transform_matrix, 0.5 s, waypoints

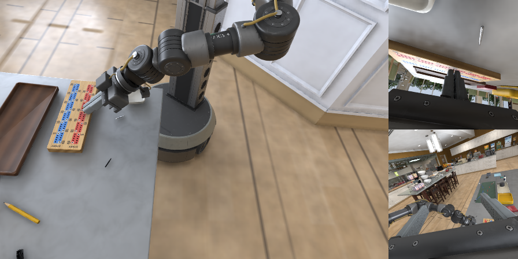R 473 -55 465, 48 87 -7, 87 -49 -7, 110. L 677 119 36, 54 -52 -66, 69 73 0, 2. Camera 961 545 573, -59 -23 -78, -53 83 15
right matrix: 0.097 0.871 0.482 0.473 0.026 -0.487 0.873 -0.055 0.995 -0.072 -0.070 0.465; gripper: 0.110
left matrix: -0.480 0.688 0.544 0.677 0.455 0.725 -0.516 0.119 -0.750 0.000 -0.661 0.036; gripper: 0.002

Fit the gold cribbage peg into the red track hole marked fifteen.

right matrix: 0.097 0.870 0.483 0.473 0.026 -0.487 0.873 -0.056 0.995 -0.072 -0.070 0.465
left matrix: -0.480 0.688 0.544 0.677 0.455 0.725 -0.516 0.119 -0.750 0.000 -0.661 0.030; gripper: 0.000
